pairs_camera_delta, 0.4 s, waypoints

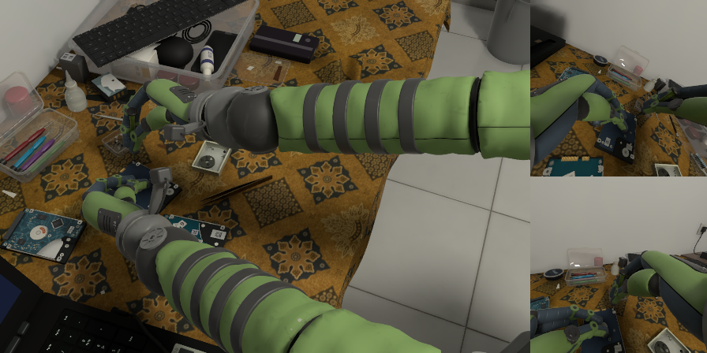R -191 -49 880, -57 49 66, -42 -86 28, 0, tips 15 38 146, 23 47 143, 7 53 144. L -191 13 882, 9 -28 96, 100 4 -8, 0, tips 15 -32 146, 21 -51 144, 0 -33 81. Camera 1453, 0 -63 -78

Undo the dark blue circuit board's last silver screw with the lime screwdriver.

R: position x=+0 y=+2 z=+3 rotation rx=+0.5 ry=-1.5 rz=-2.7 grip=+1 thumb thumb_x=+1 thumb_y=+19 thumb_z=-3 index index_x=-2 index_y=-6 index_z=-3 middle middle_x=-1 middle_y=-15 middle_z=-8 | L: position x=+1 y=+2 z=+2 rotation rx=-0.3 ry=-0.1 rz=+0.1 thumb thumb_x=-3 thumb_y=+0 thumb_z=-1 index index_x=-1 index_y=+0 index_z=-1 middle middle_x=+0 middle_y=-1 middle_z=+0
